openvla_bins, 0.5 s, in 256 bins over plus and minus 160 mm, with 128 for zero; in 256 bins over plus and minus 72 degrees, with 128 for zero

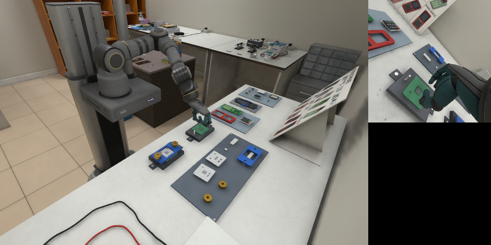R 70 9 789, -4 81 59, 74 42 -52, 9, tips 14 24 90, 15 55 92, 5 37 62. Base. Camera 1315, 4 -81 -59

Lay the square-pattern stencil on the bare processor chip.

127 125 125 128 128 128 32 128 127 130 128 130 130 128 128 130 128 128 128
